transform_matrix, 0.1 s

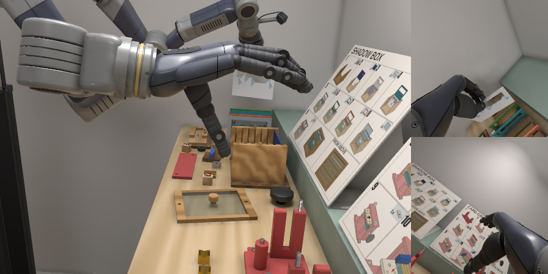R 527 -403 293, 70 12 -71, 70 12 71, 96, tips 15 -12 123, 21 106 124, 4 106 125, -13 107 122, -28 104 102. L 583 391 247, 3 10 -99, -26 -96 -11, 0, tips 15 -41 124, 23 -54 126, 6 -54 125, -10 -43 56, -22 -42 51. Base. Camera 484 -836 406, -4 95 -31, 100 6 3
right matrix: -0.175 0.696 0.697 0.527 0.985 0.123 0.125 -0.403 0.001 0.708 -0.707 0.293; gripper: 0.096; thumb: 0.015 -0.012 0.123; index: 0.021 0.106 0.124; middle: 0.004 0.106 0.125; ring: -0.013 0.107 0.122; little: -0.028 0.104 0.102
left matrix: 0.966 -0.255 0.027 0.583 -0.257 -0.961 0.102 0.391 0.000 -0.105 -0.994 0.247; gripper: 0.000; thumb: 0.015 -0.041 0.124; index: 0.023 -0.054 0.126; middle: 0.006 -0.054 0.125; ring: -0.010 -0.043 0.056; little: -0.022 -0.042 0.051
base: 0.000 0.000 0.000

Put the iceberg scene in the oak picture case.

right matrix: -0.175 0.696 0.696 0.527 0.985 0.123 0.125 -0.403 0.001 0.708 -0.707 0.293
left matrix: 0.914 -0.403 0.042 0.587 -0.405 -0.909 0.096 0.357 0.000 -0.105 -0.994 0.248; thumb: 0.016 -0.053 0.120; index: 0.022 -0.048 0.123; middle: 0.005 -0.048 0.122; ring: -0.011 -0.044 0.055; little: -0.021 -0.041 0.051
